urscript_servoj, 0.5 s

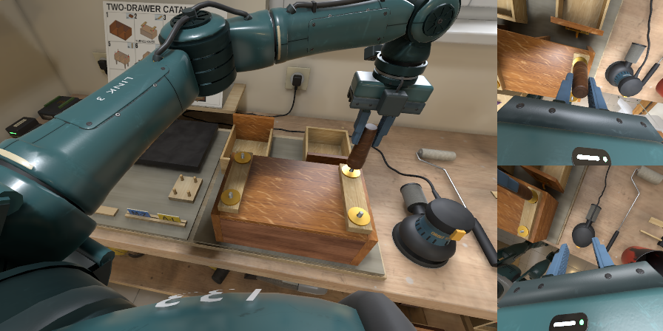R joints 106 49 -90 88 104 -85 -12, 534 -226 311, 18 24 -95, 79 -61 -1, 44. L joints 98 4 -87 62 96 -97 74, 528 -14 255, -1 0 -100, 27 -96 0, 27. Torso joints 490. Base. Head 26 45. Camera 102 36 540, 63 31 -71, 44 -90 0
servoj([1.8500, 0.8538, -1.5790, 1.5389, 1.8170, -1.4829, -0.2028]) # right
rq_move(152) # right
servoj([1.7061, 0.0689, -1.5221, 1.0829, 1.6735, -1.6877, 1.2926]) # left
rq_move(192) # left
set_torso([0.490])
set_base([0.000, 0.000, 0.0000])
set_head([0.4552, 0.7865])

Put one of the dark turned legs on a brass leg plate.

servoj([1.6857, 0.0732, -1.5286, 1.0975, 1.6601, -1.6707, 1.3005]) # left
rq_move(254) # left
set_base([0.000, 0.000, 0.0001])
